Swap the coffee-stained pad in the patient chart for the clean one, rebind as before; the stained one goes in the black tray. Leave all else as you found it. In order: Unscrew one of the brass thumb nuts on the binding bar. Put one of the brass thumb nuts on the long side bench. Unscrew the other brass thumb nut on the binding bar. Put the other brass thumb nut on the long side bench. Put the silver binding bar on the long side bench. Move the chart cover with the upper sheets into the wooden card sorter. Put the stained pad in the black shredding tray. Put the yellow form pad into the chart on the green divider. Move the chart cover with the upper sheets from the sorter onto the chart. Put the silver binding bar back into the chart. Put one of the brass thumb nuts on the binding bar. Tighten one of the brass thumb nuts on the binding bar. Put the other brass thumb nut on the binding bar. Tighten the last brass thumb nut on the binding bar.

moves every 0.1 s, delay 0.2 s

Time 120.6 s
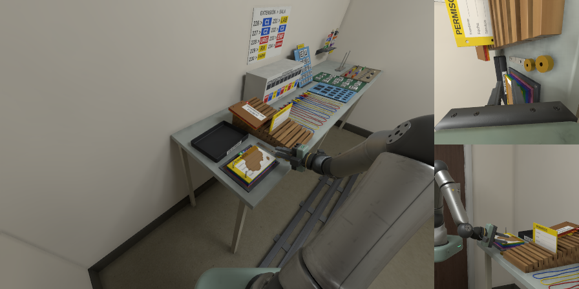C542 R567632385436531571521595477019e579542294 E500542

hold
R500499501
hold
R500500501
hold
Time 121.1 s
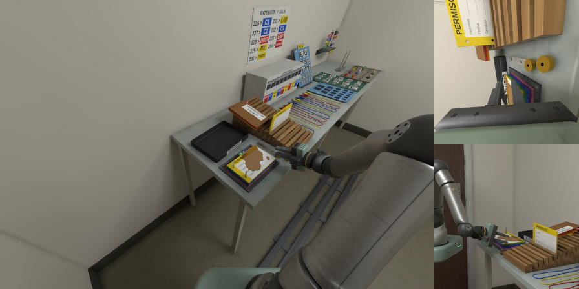C542 R567632385436531570521595477019e579542294 E500542

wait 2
R499504499501499500500
R497508497501499501500
R496507496
R496503495
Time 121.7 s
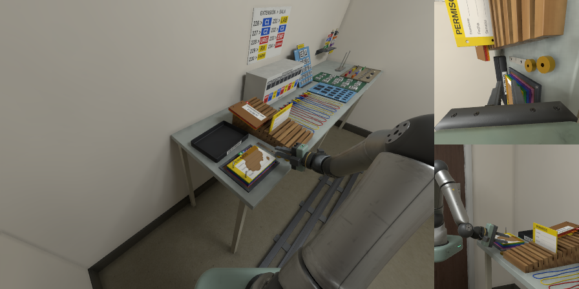C542 R567632385436531570522595478019e580543294 E500542

R497501496
R498500498
R499498498
R500496497
